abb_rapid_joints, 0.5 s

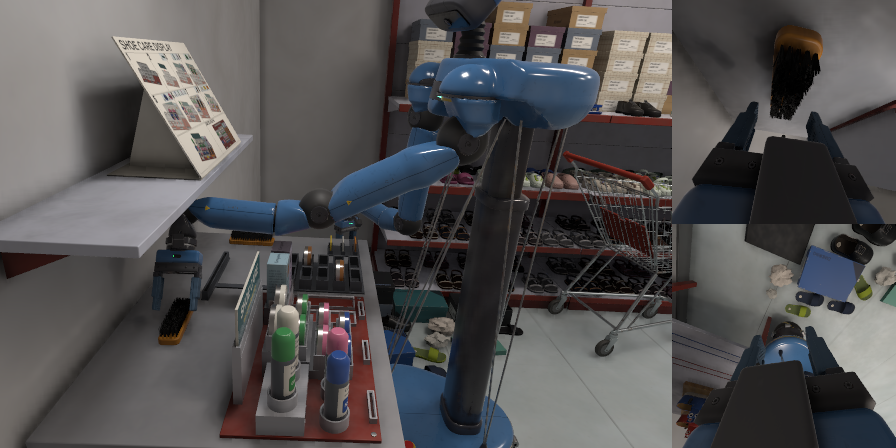R joints 52 -2 101 1 -99 0, 295 -484 687, 1 0 -100, -79 -62 -1, 59. L joints 1 55 39 -35 -94 -90, 710 354 880, -3 57 -82, -100 -5 0, 70. Torso joints 597. Base. Camera 381 1239 1421, -2 -94 -35, -100 0 5
T_ROB_R: MoveAbsJ [51.7,-2.1,101.2,0.6,-98.9,0.3], vmax, fine, tool0;
T_ROB_R: g_MoveTo 59.5;
T_ROB_L: MoveAbsJ [1.1,54.7,38.8,-34.6,-93.9,-90.5], vmax, fine, tool0;
T_ROB_L: g_MoveTo 70.4;
Set_torso [596.6];
Set_base [0.0,0.0,0.0];

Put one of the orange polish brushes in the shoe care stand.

T_ROB_L: MoveAbsJ [1.1,56.5,29.1,-34.6,-87.3,-86.1], vmax, fine, tool0;
T_ROB_L: g_MoveTo 36.4;
Set_base [0.1,0.1,0.0];
